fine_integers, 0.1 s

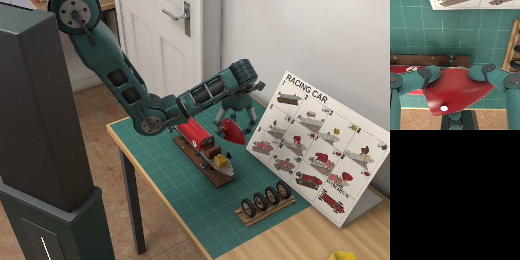R 394 -251 174, -1 0 -100, -86 -52 1, 55, tips 0 -31 151, 26 15 151, -40 23 152. Base. Camera -576 -641 997, 69 37 -62, 47 -88 -2
39398,-25056,17407,27340,-15446,-157,5483,0,-3114,15121,2597,1500,15124,-3985,2301,15167,0,0,0

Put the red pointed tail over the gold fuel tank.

35606,-24428,14458,26089,-17322,-205,3990,0,-2339,14839,1686,1393,14903,-2084,1100,14567,-3,0,2
